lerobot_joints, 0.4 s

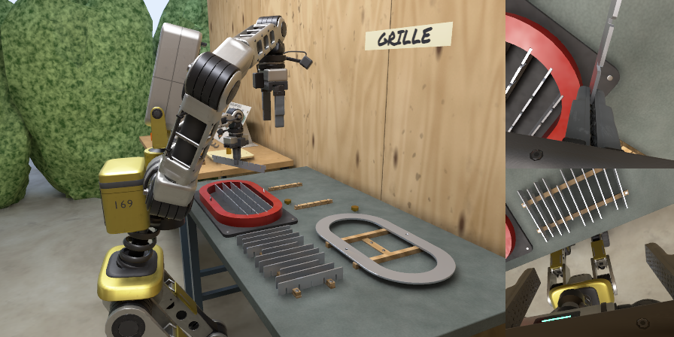R joints 160 28 -115 87 -31 107 -126, 315 -130 424, 0 0 -100, 0 -100 0, 110. L joints 97 88 -86 71 -93 100 106, 342 626 125, 0 0 -100, 83 55 0, 3. Torso joints 346. Base. Camera 67 -1076 569, 19 94 -27, 98 -21 -4
{"right_j1.pos": 160.4, "right_j2.pos": 27.7, "right_j3.pos": -115.3, "right_j4.pos": 87.4, "right_j5.pos": -30.8, "right_j6.pos": 106.9, "right_j7.pos": -125.6, "right_grip.pos": 100, "left_j1.pos": 97.1, "left_j2.pos": 88.3, "left_j3.pos": -86.4, "left_j4.pos": 70.7, "left_j5.pos": -93.4, "left_j6.pos": 100.2, "left_j7.pos": 105.8, "left_grip.pos": 2, "t1.pos": 345.6, "forward.pos": 0.0, "left.pos": 0.0, "turn_left.pos": 0.0}

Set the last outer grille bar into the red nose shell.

{"right_j1.pos": 160.5, "right_j2.pos": 28.0, "right_j3.pos": -115.2, "right_j4.pos": 87.6, "right_j5.pos": -30.9, "right_j6.pos": 107.1, "right_j7.pos": -125.6, "right_grip.pos": 100, "left_j1.pos": 97.1, "left_j2.pos": 87.9, "left_j3.pos": -86.3, "left_j4.pos": 70.7, "left_j5.pos": -93.4, "left_j6.pos": 100.3, "left_j7.pos": 106.2, "left_grip.pos": 0, "t1.pos": 345.6, "forward.pos": -32.5, "left.pos": 1.6, "turn_left.pos": -6.0}
